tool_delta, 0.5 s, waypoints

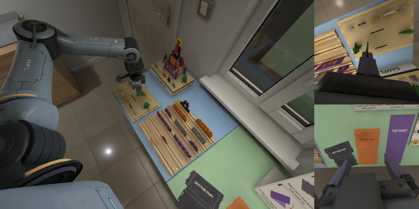R 415 583 -205, 0 100 0, 68 0 -74, 94. L -109 670 441, 0 100 0, -7 0 100, 3. Base. Head 47 63. Camera 837, 0 89 46, 100 0 0

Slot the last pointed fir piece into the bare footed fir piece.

R500500500 L578658521499500441497 B500500500
